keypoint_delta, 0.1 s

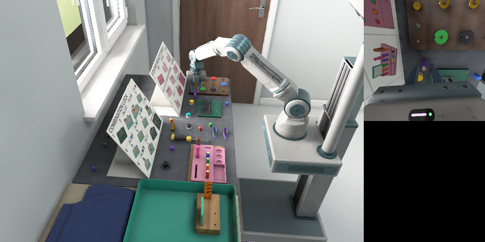R 80 944 1521, -1 100 0, 100 1 0, 29. Base. Camera 1005, 0 61 79, 100 0 0

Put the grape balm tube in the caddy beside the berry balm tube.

R500516500500500500500500500 B500500500
